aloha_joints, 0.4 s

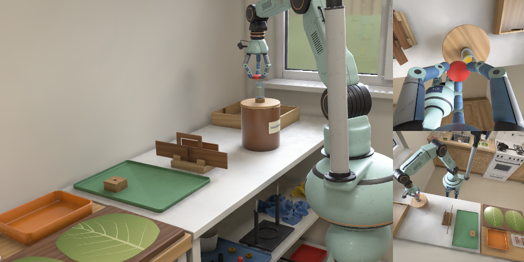R joints 31 20 82 3 73 96, 459 -262 326, 2 -1 -100, -61 -80 -1, 39, tips 0 -28 146, 23 13 146, -25 13 146. Torso joints 319. Base. Camera -484 1446 666, 57 -77 -29, -81 -59 -5
[0.534, 0.352, 1.431, 0.045, 1.274, 1.677, 0.28, 0.000, -0.028, 0.146, 0.023, 0.013, 0.146, -0.025, 0.013, 0.146, 0.319, 0.000, 0.000, 0.000]

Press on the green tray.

[0.572, 0.393, 1.374, 0.033, 1.287, 1.718, 0.17, 0.000, -0.017, 0.142, 0.012, 0.005, 0.140, -0.012, 0.007, 0.141, 0.319, 0.000, 0.000, 0.000]
